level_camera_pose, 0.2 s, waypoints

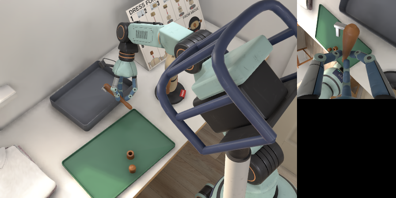R -89 1067 858, -12 86 -49, 63 45 63, 19, tips 0 -20 147, 13 9 147, -15 9 147. Base. Camera 1218, 1 78 62, 100 -1 0
R478767464488586451563545563019t500500500i500500500m500500500 B500500500

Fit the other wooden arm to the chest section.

R482764477477586454554551567004t500506498i495494498
